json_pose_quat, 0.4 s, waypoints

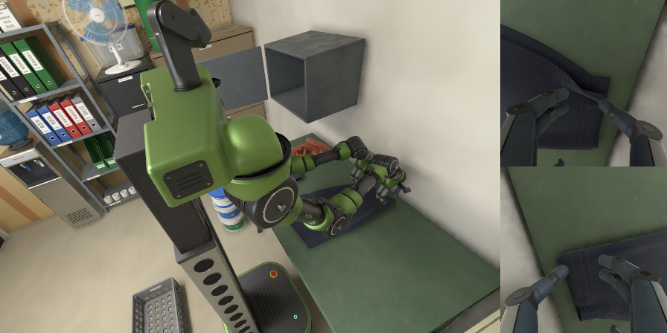R 704 -84 75, 0 0 -100, -100 9 0, 44, tips 0 -31 146, 12 30 147, -12 30 147. L 699 73 75, 0 0 -100, 100 6 0, 43, tips 0 31 145, 12 -30 146, -12 -30 146. Base. Camera -7 -545 935, 19 75 -63, 91 -38 -18
{"right": {"position": [0.704, -0.084, 0.075], "rotation": [0.002, 0.676, -0.737, 0.001], "gripper": 0.044, "thumb": [0.000, -0.031, 0.146], "index": [0.012, 0.030, 0.147], "middle": [-0.012, 0.030, 0.147]}, "left": {"position": [0.699, 0.073, 0.075], "rotation": [0.000, -0.686, -0.728, 0.000], "gripper": 0.043, "thumb": [0.000, 0.031, 0.145], "index": [0.012, -0.030, 0.146], "middle": [-0.012, -0.030, 0.146]}, "base": [0.000, 0.000, 0.000]}

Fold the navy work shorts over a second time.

{"right": {"position": [0.723, -0.088, 0.051], "rotation": [0.005, 0.690, -0.724, -0.006]}, "left": {"position": [0.725, 0.050, 0.044], "rotation": [0.008, -0.701, -0.713, 0.009], "gripper": 0.044, "thumb": [0.000, 0.032, 0.145]}}
